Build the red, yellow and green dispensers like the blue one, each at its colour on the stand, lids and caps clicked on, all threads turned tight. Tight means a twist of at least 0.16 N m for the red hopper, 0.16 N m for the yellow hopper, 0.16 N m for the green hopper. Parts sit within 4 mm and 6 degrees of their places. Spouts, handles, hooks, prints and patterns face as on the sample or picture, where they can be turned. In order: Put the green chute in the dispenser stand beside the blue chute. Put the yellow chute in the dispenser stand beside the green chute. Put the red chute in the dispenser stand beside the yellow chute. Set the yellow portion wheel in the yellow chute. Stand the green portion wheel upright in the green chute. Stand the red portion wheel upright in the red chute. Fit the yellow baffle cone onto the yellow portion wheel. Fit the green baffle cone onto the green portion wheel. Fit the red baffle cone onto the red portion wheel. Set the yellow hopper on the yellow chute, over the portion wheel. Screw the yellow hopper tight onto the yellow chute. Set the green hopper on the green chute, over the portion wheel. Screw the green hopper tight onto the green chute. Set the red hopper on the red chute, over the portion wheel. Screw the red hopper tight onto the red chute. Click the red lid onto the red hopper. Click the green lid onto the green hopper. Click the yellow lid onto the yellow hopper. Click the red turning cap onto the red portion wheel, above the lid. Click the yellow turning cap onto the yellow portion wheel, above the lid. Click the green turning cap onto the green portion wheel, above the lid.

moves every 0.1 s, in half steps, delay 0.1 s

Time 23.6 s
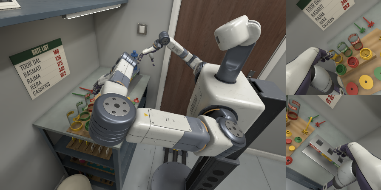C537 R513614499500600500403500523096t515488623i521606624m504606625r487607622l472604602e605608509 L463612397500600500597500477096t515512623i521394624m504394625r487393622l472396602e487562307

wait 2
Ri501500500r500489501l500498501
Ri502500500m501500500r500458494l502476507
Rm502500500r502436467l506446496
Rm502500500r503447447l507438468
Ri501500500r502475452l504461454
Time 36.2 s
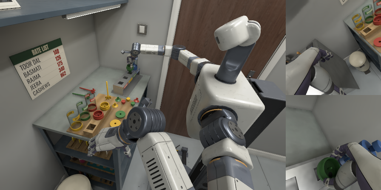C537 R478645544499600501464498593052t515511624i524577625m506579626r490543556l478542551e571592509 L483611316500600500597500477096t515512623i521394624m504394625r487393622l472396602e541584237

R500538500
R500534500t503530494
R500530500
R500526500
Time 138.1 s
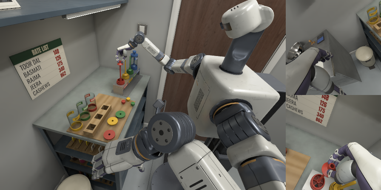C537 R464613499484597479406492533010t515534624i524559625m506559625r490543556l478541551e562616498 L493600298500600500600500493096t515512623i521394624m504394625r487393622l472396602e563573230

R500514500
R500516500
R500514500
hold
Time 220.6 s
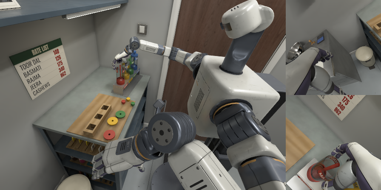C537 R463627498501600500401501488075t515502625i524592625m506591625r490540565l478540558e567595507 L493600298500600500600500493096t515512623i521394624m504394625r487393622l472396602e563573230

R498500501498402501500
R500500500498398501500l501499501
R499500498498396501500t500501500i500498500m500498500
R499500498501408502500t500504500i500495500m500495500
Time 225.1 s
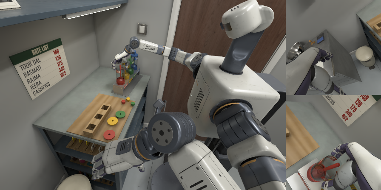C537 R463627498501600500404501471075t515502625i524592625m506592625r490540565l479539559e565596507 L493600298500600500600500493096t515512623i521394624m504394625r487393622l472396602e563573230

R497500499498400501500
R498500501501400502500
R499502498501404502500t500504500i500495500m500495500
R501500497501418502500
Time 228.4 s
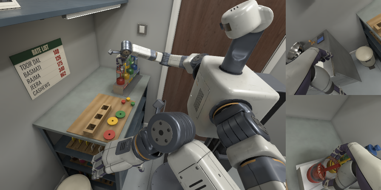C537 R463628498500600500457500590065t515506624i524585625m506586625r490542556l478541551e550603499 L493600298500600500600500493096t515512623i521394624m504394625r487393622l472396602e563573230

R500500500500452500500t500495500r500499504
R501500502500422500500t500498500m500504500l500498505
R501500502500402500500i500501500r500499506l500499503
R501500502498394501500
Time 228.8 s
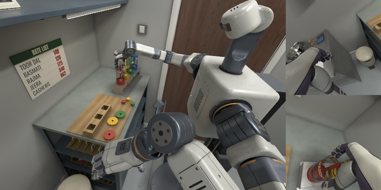C537 R463628498501600500419500558075t515501625i524592625m506592625r490541561l478540555e561599505 L493600298500600500600500493096t515512623i521394624m504394625r487393622l472396602e563573230

R500500500498396501500r500499505l501500502
R500498500498398501500r500500502e525474512
R498498501498402501500r500500502
R498498501498404501500l500500502
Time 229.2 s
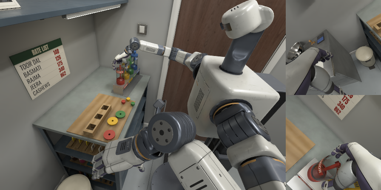C537 R463628498501600500401501489075t515502625i524592625m506592625r490540565l479539557e567595507 L493600298500600500600500493096t515512623i521394624m504394625r487393622l472396602e563573230

R500502500498402501500
R498500501499398503500
R497500499498394501500l500500501
R499500498500400500500t500504500i500495500m500495500e403492462
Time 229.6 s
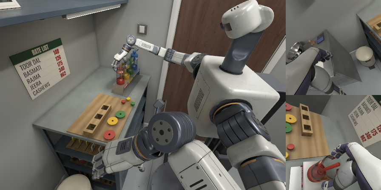C537 R463628498500600499433500426075t515502625i524592625m506592625r490540566l478539559e553599502 L493600298500600500600500493096t515512623i521394624m504394625r487393622l472396602e563573230

R499500498500418500500
R500498500501444502500t500504500i500495500m500495500
R502500499501472502500t500504500i500495500m500495500
R503500501502492499500t499504500i500495500m500495500
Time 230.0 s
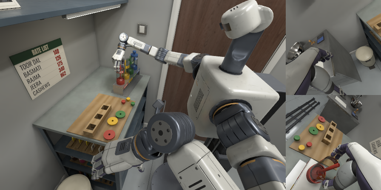C537 R463628498499600499471499404065t516506624i524586625m506586625r490540566l478539559e541596497 L493600298500600500600500493096t515512623i521394624m504394625r487393622l472396602e563573230

R501500502t499500500i500495500m500495500
R498500501500510500500t500503500i499498500m500498500
R498500501500532500500t501516500i499494500m500494499r500500498l501500498
R501502502502556499500t502528497i499489499m500490498r500500497
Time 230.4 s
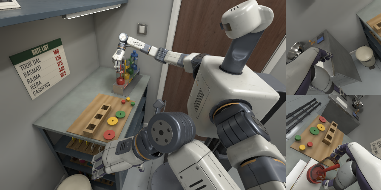C537 R463628498500600499462499408062t515507625i524583625m506583626r490540566l479539559e543597498 L493600298500600500600500493096t515512623i521394624m504394625r487393622l472396602e563573230

R501502502502578499500t502531496i499486499m500487497l501500497
R501500502500592500500t502530495i499485498m500485497r500500497e595496539
R501500502500598500500i498484498r500500497l500500498
R502502499500598500500m500484497l500500498
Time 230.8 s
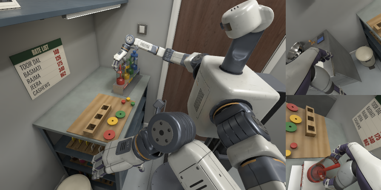C537 R463628498501600500415501447059t515509625i524583625m506584625r490540562l479539556e560596505 L493600298500600500600500493096t515512623i521394624m504394625r487393622l472396602e563573230

R502500499500596500500r500500497l500500498
R500500500500594500500
R500502500500596500500t503530495r500501497l500501498
R500502500502600499500
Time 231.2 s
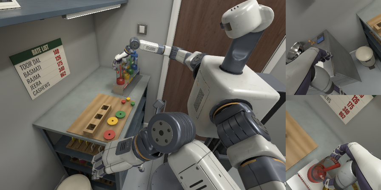C537 R463628498500600499401500512059t515509625i524583625m506583625r490540559l479540554e568593508 L493600298500600500600500493096t515512623i521394624m504394625r487393622l472396602e563573230

R500500500502600499500
R500500500500592500500r499501498l500501498
R500500500500580500500
R501500502501568497500t508529495m499484496
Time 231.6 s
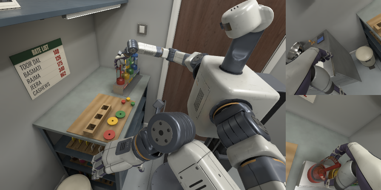C537 R463628498499600500428500570059t510509624i525583625m507584626r490542557l478541551e560598505 L493600298500600500600500493096t515512623i521394624m504394625r487393622l472396602e563573230

R501500502501560497500
R503500501499552498500t517529496m497482496r500502499
R504500502499532498500t519530496
hold
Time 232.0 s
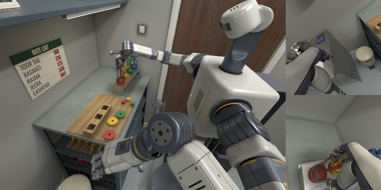C537 R462628498499600500453500589057t505510624i526580625m508585625r490543556l478541551e552601501 L492600298500600500600500493096t515512623i521394624m504394625r487393622l472396602e563573230

Rt521530495i496488499m497481496
Rt523530495
Rt513519499i497493499m498488498
R505500504501504497500t500503500i500499500m500498500
R505500504501502497500t497499500i500502500m500502500
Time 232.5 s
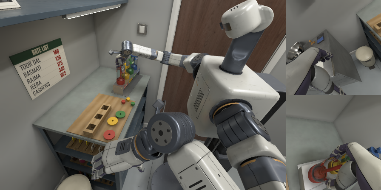C537 R462628498499600500453500588058t508509624i526580625m508585625r490543556l478541551e552601501 L493600298500600500600500493096t515512623i521394624m504394625r487393622l472396602e563573230

Rt498497500i500504500m500504500
Rt501493500i500510500m499508500r500499501l500499501
Rt506490500i499514500m499511500r500499502l501498503
R499494498t507493500i498509500m498505500r500498506l501498505
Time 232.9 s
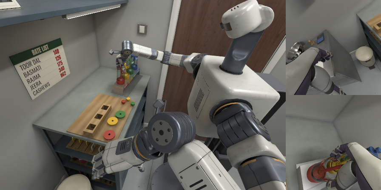C537 R463628498500600500454500589070t506504624i526587625m508591626r490543556l478541551e552601501 L493600298500600500600500493096t515512623i521394624m504394625r487393622l472396602e563573230

R499476498t507497501m499500500r500499504
R499456496t504499501i499501500m499499500r500499506e492480503
R500440486498498501500r500499505l500500502e486478500
R501438466500496500500
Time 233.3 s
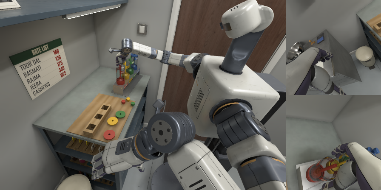C537 R463622498500600500454500589081t514499625i524594625m507594626r490541562l479539556e550598501 L493600298500600500600500493096t515512623i521394624m504394625r487393622l472396602e563573230

R498456431500492500500t501500500r500500502l500500502
R496478403500488500500r500500501
R497496390500486500500l500500502e463506477
R498510392500486500500e466490482
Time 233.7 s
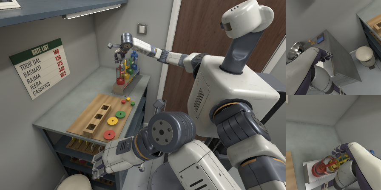C537 R463614482500600500448500585081t515498625i524595625m507595626r490540566l478539558e542599497 L493600298500600500600500493096t515512623i521394624m504394625r487393622l472396602e563573230

R498524392500488500500e469480487
R501536395500488500500e466482482
R500546401499488498500e466504475
R499552403499486498500e466510472
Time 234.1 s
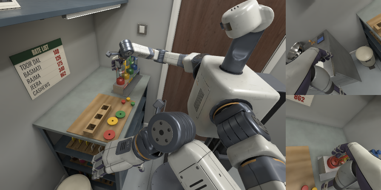C537 R463619460500600501441499581081t515498625i524595625m507595626r490540566l478539559e535596493 L493600298500600500600500493096t515512623i521394624m504394625r487393622l472396602e563573230

R498556405497486499500e466514468
R498554405498488501500e464522462
R498556402500488500500e460530452
R499556403500488500500e462534448
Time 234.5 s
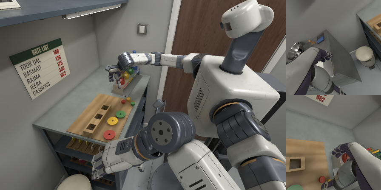C537 R463631440500600500433500575081t515498625i524595625m507595626r490540566l478539559e527601485 L493600298500600500600500493096t515512623i521394624m504394625r487393622l472396602e563573230

R499556403500488500500e464532447
R499554403500488500500
R499554403500488500500
R499554403498488501500
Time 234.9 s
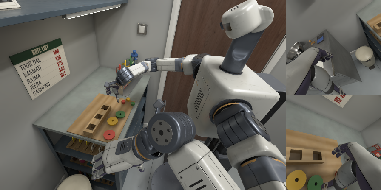C537 R462642419500600500427500568081t515498625i524595625m507595626r490540566l478539559e520608472 L493600298500600500600500493096t515512623i521394624m504394625r487393622l472396602e563573230

R499556403498488501500
R500554405500488500500e475526432
R500554405500488500500l501500500e477522431
R498554405500488500500
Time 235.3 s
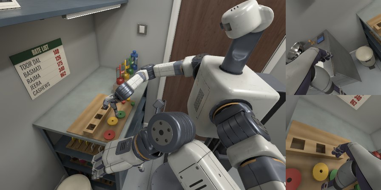C537 R462654399500600500421500562081t515498625i524595625m507595626r490540566l478539559e515614458 L493600298500600500600500493096t515512623i521394624m504394625r487393622l472396602e563573230

R499552411500488500500
R499548425500490500500
R499544457498494501500
R500534483
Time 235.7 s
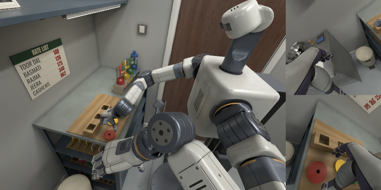C537 R462664382500600500417500556081t515498625i524595625m507595626r490540566l479539559e513619445 L493600298500600500600500493096t515512623i521394624m504394625r487393622l472396602e563573230

R501518497
hold
hold
hold
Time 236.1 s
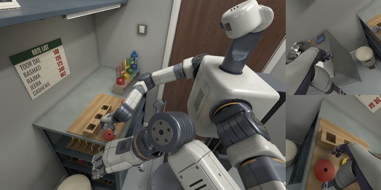C537 R462668381500600500417500555081t515498625i524595625m507595626r490540566l479539559e514620445 L493600298500600500600500493096t515512623i521394624m504394625r487393622l472396602e563573230

R501512502
R499526503
R499532503e503506498
R500530500t500503500i500495500m500496500
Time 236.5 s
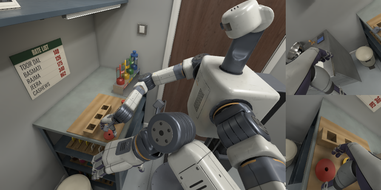C537 R462671381500600500417500555081t515498625i524595625m507595626r490540566l479539559e515622445 L493600298500600500600500493096t515512623i521394624m504394625r487393622l472396602e563573230

R500528500
R502526499m500496500
R502514499502500499500t500502500i500495500m500495500
Rt500502500m500495500
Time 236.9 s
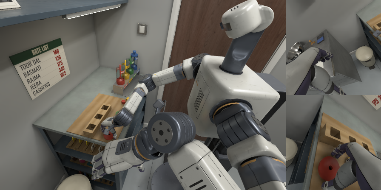C537 R462677381500600500417500555074t515501625i524590625m507591626r490540566l479539559e515623444 L493600298500600500600500493096t515512623i521394624m504394625r487393622l472396602e563573230

R500500500i500495500m500495500
Rt500502500i500495500m500495500
Rt500502500i500495500m500495500
Ri500495500m500495500
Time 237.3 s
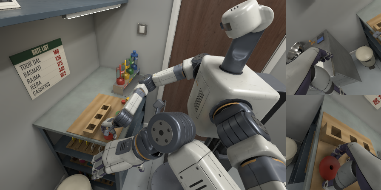C537 R462677381500600500417500555066t515504625i524584625m507584626r490540566l479539559e515623444 L493600298500600500600500493096t515512623i521394624m504394625r487393622l472396602e563573230

Rt500502500i500495500m500495500
Rt500499500i500495500m500494500
R500492500t500498500i499500500m500498500
R500482500t501511500i499496500m500496499r500500499l500500499
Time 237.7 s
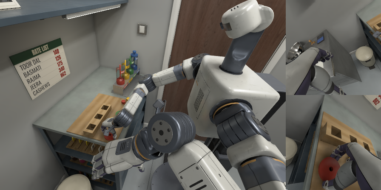C537 R462677381500600500417500555062t515503625i524579626m507579626r490540566l479539559e515623444 L493600298500600500600500493096t515512623i521394624m504394625r487393622l472396602e563573230

R498474501t501526498i499491498m500492497r500500497l500500498
R498470501t502535496i499485498m499486496l501500497
R500472500t501532496i499484497r500500497
R500478500t502532495i499482497m499483496r500500497l501501497
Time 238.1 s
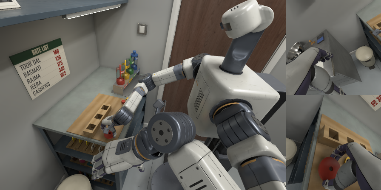C537 R462672381500600500417500555058t515506625i524580625m506579625r490540563l479539557e514621445 L493600298500600500600500493096t515512623i521394624m504394625r487393622l472396602e563573230

R500490500
Rr500500497l500500498
Rt502533495r500500497l500500498
hold
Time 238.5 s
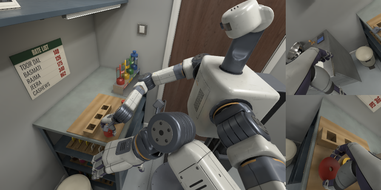C537 R462670381500600500417500555058t515506625i524579625m506579625r490540559l479540553e514621445 L493600298500600500600500493096t515512623i521394624m504394625r487393622l472396602e563573230

R501498502
R500490514500496500500i498483497r500501498l500501498
R499478534500494500500e501482540
R499462559500492500500e506472566
R500450578498488501500r499501499l500501499e515468585
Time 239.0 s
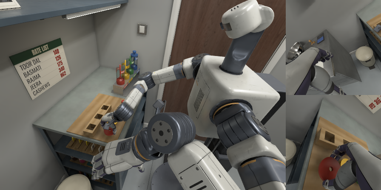C537 R462667386500600500415500553058t515506625i523579625m506579625r490541557l479541551e515618452 L493600298500600500600500493096t515512623i521394624m504394625r487393622l472396602e563573230

R499444590497486499500e524464595
R500440595499486498500e530458596
R500438595500486500500r500502499
R500438595500486500500
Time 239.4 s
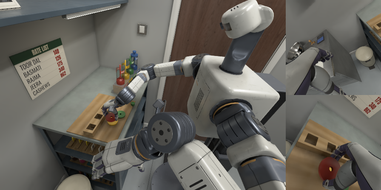C537 R462655404500600499410501544058t515506625i523579625m506579625r490542556l478542551e521609472 L493600298500600500600500493096t515512623i521394624m504394625r487393622l472396602e563573230

R500440595500486500500
R500440595500486500500
R500440595500484500500e555448574
R501438597500484500500
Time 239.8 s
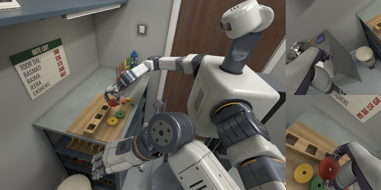C537 R462642424500600499406500535058t515506625i523579625m506579625r490543556l478542551e532600488 L493600298500600500600500493096t515512623i521394624m504394625r487393622l472396602e563573230

R500438595500486500500
R500440595500486500500
R500440595500486500500
R500440595500486500500
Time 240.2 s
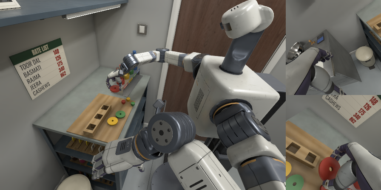C537 R462629444500600500403500524058t515506625i523579625m506579625r490543556l478542551e545591500 L493600298500600500600500493096t515512623i521394624m504394625r487393622l472396602e563573230

R500440595500486500500
R499440598500486500500
R499448598500486500500
R499456600500484500500
